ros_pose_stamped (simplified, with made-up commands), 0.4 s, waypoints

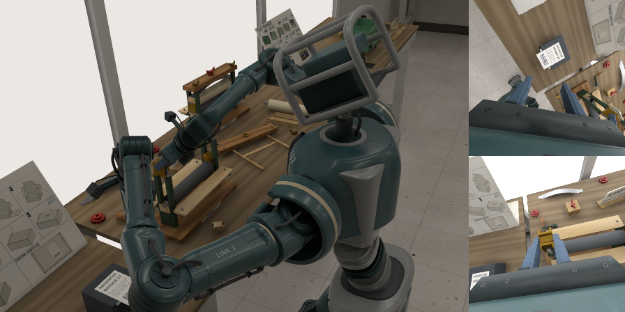R 557 9 250, 71 -1 -71, 0 -100 1, 25. L 395 318 307, 24 0 -97, 75 -64 19, 58. Base. Camera -270 925 986, 46 -73 -51, -86 -51 -5
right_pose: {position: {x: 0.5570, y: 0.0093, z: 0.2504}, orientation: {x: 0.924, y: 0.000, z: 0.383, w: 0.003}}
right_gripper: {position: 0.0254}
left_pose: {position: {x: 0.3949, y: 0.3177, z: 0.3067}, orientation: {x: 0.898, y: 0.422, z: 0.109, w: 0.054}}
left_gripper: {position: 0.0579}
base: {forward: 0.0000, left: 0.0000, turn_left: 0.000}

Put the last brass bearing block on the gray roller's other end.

right_pose: {position: {x: 0.5573, y: 0.0081, z: 0.2443}, orientation: {x: 0.922, y: 0.003, z: 0.386, w: -0.001}}
right_gripper: {position: 0.0000}
left_pose: {position: {x: 0.3944, y: 0.3178, z: 0.3069}, orientation: {x: 0.898, y: 0.422, z: 0.109, w: 0.054}}
base: {forward: 0.0001, left: -0.0001, turn_left: 0.000}
